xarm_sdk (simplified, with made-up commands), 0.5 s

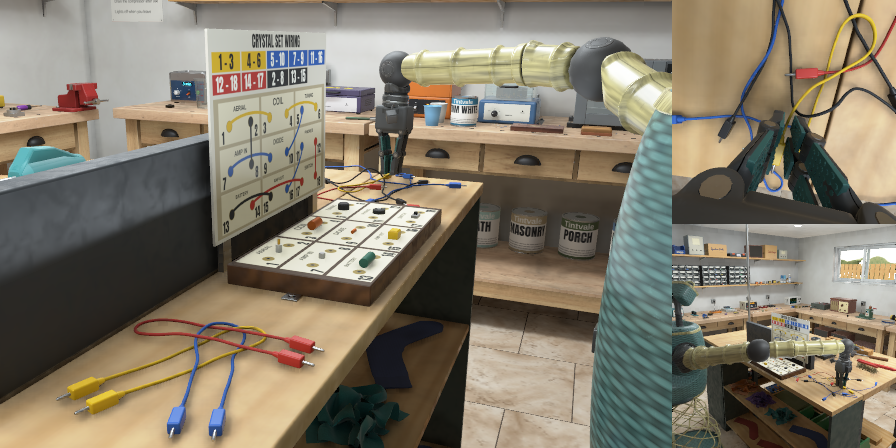R 872 -646 922, -1 6 -100, 99 16 0, 11. Base. Camera 52 684 1219, 57 -77 -27, -80 -60 2
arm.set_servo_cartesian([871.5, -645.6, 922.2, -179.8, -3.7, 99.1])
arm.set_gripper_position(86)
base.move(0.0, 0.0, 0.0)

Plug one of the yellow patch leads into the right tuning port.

arm.set_servo_cartesian([875.1, -635.3, 941.3, -179.8, -3.8, 99.2])
arm.set_gripper_position(69)
